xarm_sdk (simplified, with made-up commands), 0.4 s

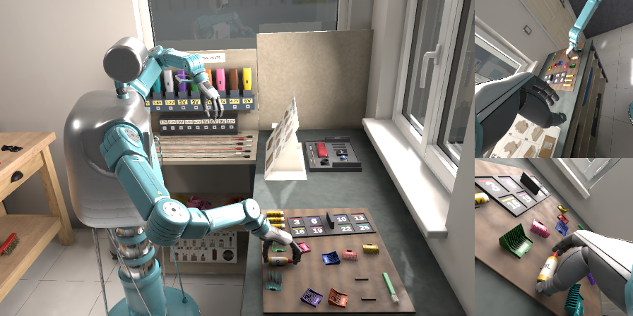R 501 -373 28, 0 0 -100, 97 -22 0, 77, tips 15 2 124, 21 93 126, 4 94 126. L 372 160 353, 0 0 -100, -58 82 0, 30, tips 15 -24 125, 21 -69 125, 4 -69 125. Base. Camera 219 -1330 878, 15 89 -44, 98 -19 -5
right.set_servo_cartesian([500.8, -372.6, 27.7, 179.8, 0.0, 77.1])
right.set_gripper_position(680)
right.move_thumb(15.1, 1.7, 124.3)
right.move_index(20.9, 93.2, 125.5)
right.move_middle(3.9, 93.7, 125.6)
left.set_servo_cartesian([371.5, 159.6, 352.8, -179.8, 0.1, -144.7])
left.set_gripper_position(263)
left.move_thumb(15.0, -24.5, 124.5)
left.move_index(21.1, -69.4, 125.3)
left.move_middle(3.8, -68.9, 125.0)
base.move(0.0, 0.0, 0.0)

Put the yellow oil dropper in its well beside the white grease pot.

right.set_servo_cartesian([500.8, -372.7, 27.9, 179.8, 0.0, 77.0])
right.set_gripper_position(512)
right.move_thumb(15.1, 8.3, 124.3)
right.move_index(21.0, 89.4, 125.5)
right.move_middle(3.7, 91.3, 124.6)
left.set_gripper_position(265)
left.move_thumb(15.2, -23.8, 124.6)
left.move_index(21.1, -68.8, 125.3)
left.move_middle(3.8, -69.0, 125.0)
